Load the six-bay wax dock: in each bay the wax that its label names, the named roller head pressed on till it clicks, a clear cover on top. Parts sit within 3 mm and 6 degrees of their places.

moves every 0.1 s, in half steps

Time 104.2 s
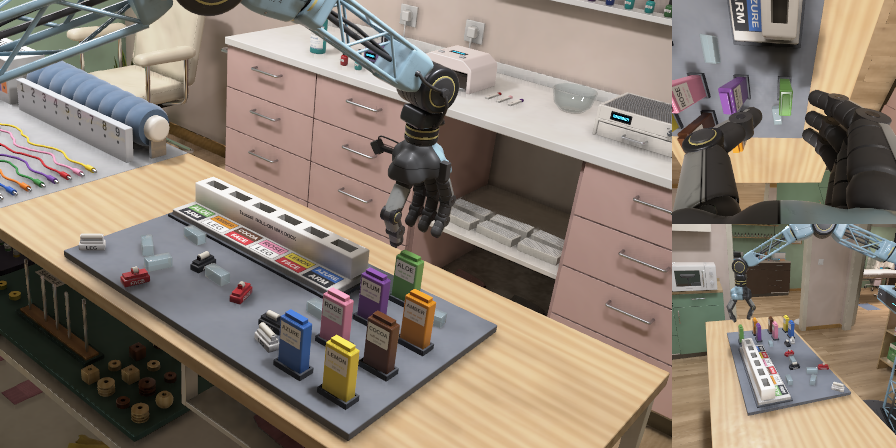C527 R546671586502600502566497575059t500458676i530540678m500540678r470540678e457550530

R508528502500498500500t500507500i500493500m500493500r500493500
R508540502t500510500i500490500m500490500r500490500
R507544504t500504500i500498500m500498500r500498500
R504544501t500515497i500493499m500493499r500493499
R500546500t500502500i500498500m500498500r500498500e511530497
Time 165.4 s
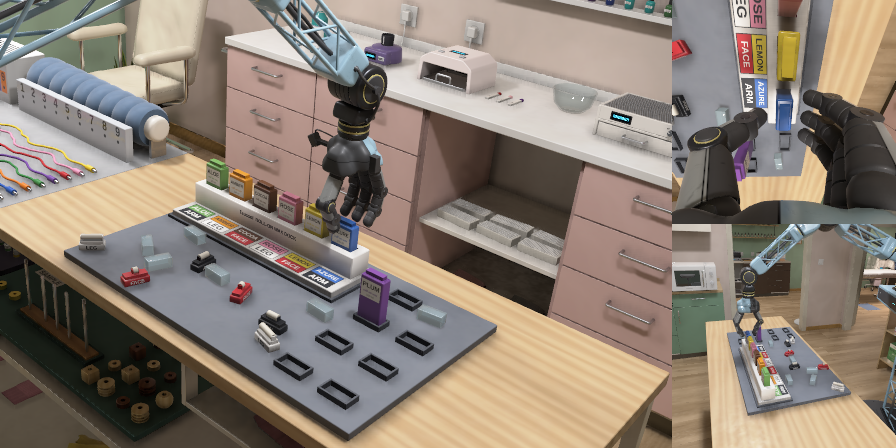C527 R516677608501600505565495576048t500463675i530534678m500535678r470534678e449541539

R424446505498488499500
R400460509498482499500
R390476512498480499500t500499500
R387488509499478502500e461448497
R385494511499476502500e463456500
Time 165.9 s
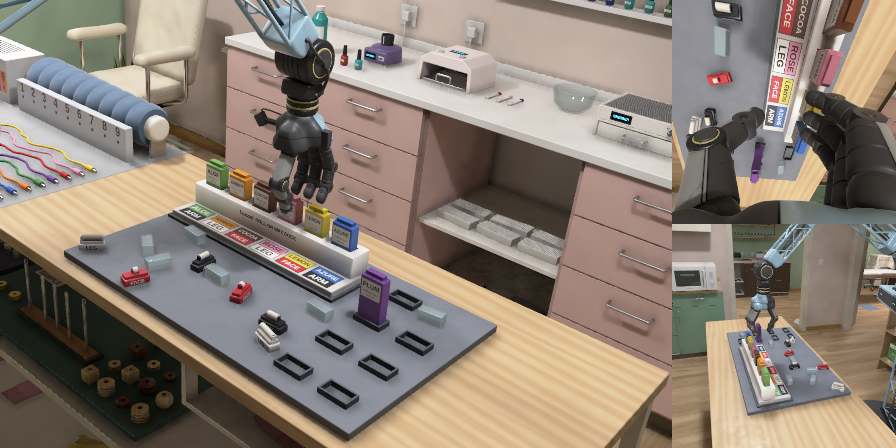C527 R489669610501600505551495586052t500461676i530536678m500537678r470536678e437524538

R385498511498476501500e462462504
R385504511498478499500e461466512
R385508511500478500500e461468514
R387508511499476502500
R387510509498476501500
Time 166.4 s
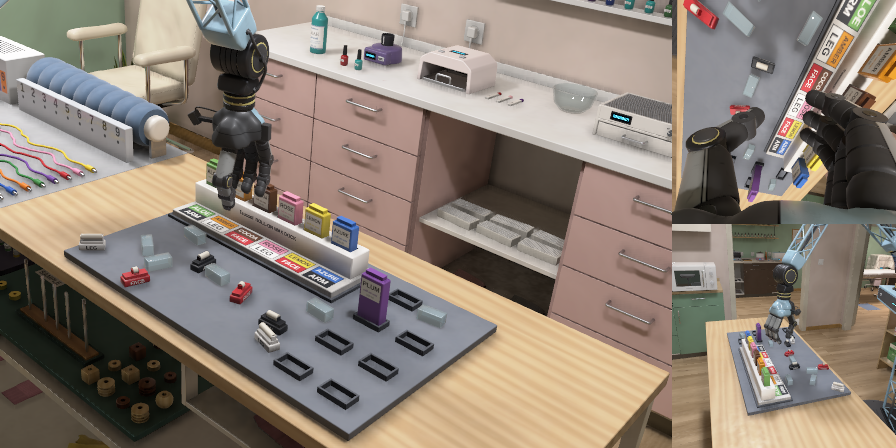C527 R460671613500600505532496595052t500461676i530536678m500537678r470536678e427515541

R387512511498476501500
R385516511500476500500
R387516509500478500500
R387520509500478500500
R387522511499478502500
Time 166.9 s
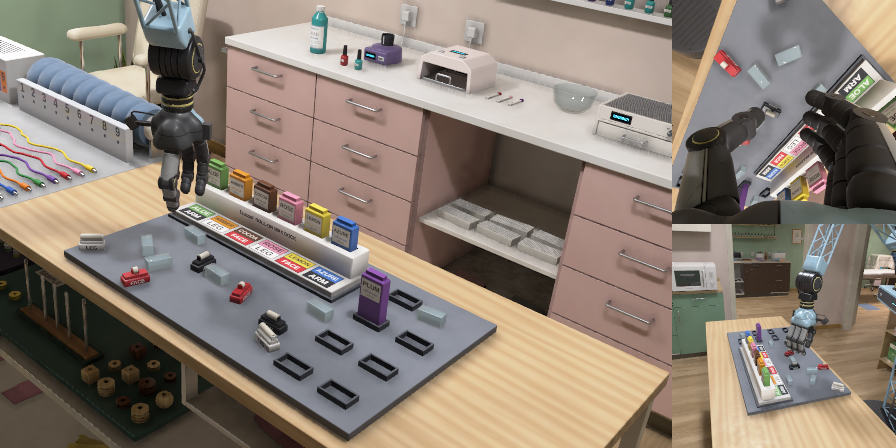C527 R430675615500600504512496599052t500461676i530536678m500537678r470536678e416510548

R388524512499476502500
R389524510498476499500
R389528510500476500500
R389532510500478500500
R395538510500480500500
